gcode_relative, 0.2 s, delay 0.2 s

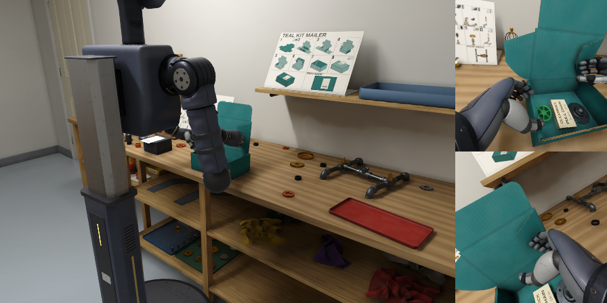R 532 -35 934, 62 62 -47, 71 -71 0, 63, tips 15 8 125, 21 86 125, 4 85 125, -13 86 121, -27 88 109. L 486 116 874, 3 -68 -73, -100 -6 2, 59, tips 18 -11 125, 23 -85 125, 4 -85 126, -13 -86 122, -27 -88 109. Base. Camera -676 -865 1381, 77 54 -33, 57 -82 -1

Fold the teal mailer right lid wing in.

T1 G91 G1 X-35.8 Y-15.5 Z2.4 A0.0 B0.0 C0.0 S64.0
T2 G91 G1 X0.0 Y0.0 Z0.0 A0.0 B0.0 C0.0 S59.6
